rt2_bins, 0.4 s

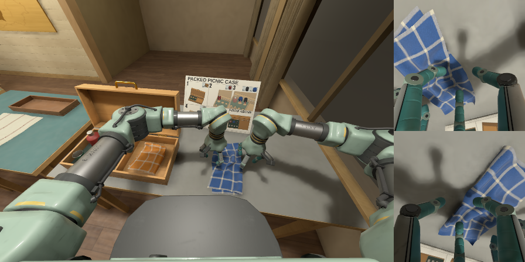R 435 -234 855, 0 4 -100, 14 99 4, 61, tips 0 -39 147, 33 19 147, -33 19 147. L 457 -88 855, 0 -4 -100, 16 99 -4, 57, tips 0 37 147, 32 -19 147, -31 -18 147. Base. Head 0 46. Camera 107 -3 1391, 69 0 -72, -1 -100 0

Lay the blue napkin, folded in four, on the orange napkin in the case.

0 128 134 112 126 127 126 148 128 126 128 132 130 129 124 130 129 130 128 109 130 128 106 169 128 127 128 127 129 128 129 128 128 128 128 128 128 128
